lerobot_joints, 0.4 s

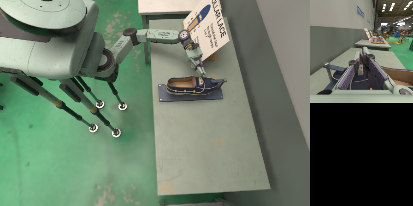R joints -86 70 75 105 31 52 66, 737 75 196, 45 -89 0, -89 -45 1, 5. Torso joints 607. Base. Camera 560 -453 1024, -5 35 -93, 99 15 0
{"j1.pos": -86.3, "j2.pos": 70.5, "j3.pos": 75.4, "j4.pos": 104.6, "j5.pos": 31.1, "j6.pos": 52.4, "j7.pos": 66.0, "grip.pos": 4, "t1.pos": 606.7, "forward.pos": 0.0, "left.pos": 0.0, "turn_left.pos": 0.0}

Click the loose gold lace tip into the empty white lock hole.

{"j1.pos": -86.6, "j2.pos": 69.5, "j3.pos": 76.0, "j4.pos": 104.5, "j5.pos": 31.7, "j6.pos": 52.7, "j7.pos": 66.7, "grip.pos": 0, "t1.pos": 606.7, "forward.pos": 0.1, "left.pos": -0.1, "turn_left.pos": 0.0}
